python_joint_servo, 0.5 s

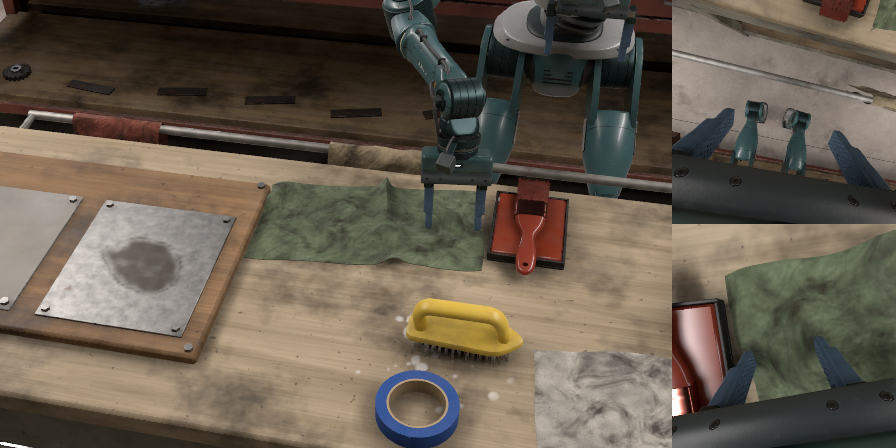R joints 83 14 -75 43 70 -79 21, 683 -152 876, 27 3 -96, 12 -99 0, 68. L joints 113 18 -86 92 -68 100 -104, 415 25 1058, 0 0 -100, 0 -100 0, 110. Torso joints 317. Camera 1872 -55 1902, -73 -18 -66, -22 98 -2
right.servo_j([1.449, 0.236, -1.312, 0.749, 1.224, -1.385, 0.373])
right.gripper.move(0.068)
left.servo_j([1.964, 0.315, -1.508, 1.600, -1.187, 1.737, -1.810])
left.gripper.move(0.110)
torso.move(0.317)

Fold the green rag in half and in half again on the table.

right.servo_j([1.442, 0.231, -1.313, 0.735, 1.222, -1.380, 0.364])
right.gripper.move(0.058)
left.servo_j([1.963, 0.314, -1.509, 1.595, -1.188, 1.738, -1.813])
